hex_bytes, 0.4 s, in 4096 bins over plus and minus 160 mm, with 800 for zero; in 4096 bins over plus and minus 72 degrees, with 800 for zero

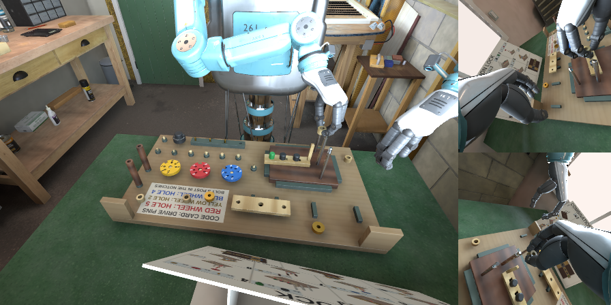R 224 335 465, 2 100 -6, 36 -6 -93, 8, tips 16 35 124, 24 55 124, 6 62 125. L 323 319 337, 0 100 0, 89 0 45, 42, tips 15 -18 125, 24 -75 126, 6 -75 125. Base. Camera 1306, -2 66 75, 100 3 0

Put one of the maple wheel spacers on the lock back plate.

8BB814854800800800FFF7F68417E97F57DF7EF7F77C97DE800800800800800800900800800800800800800800800800800800800
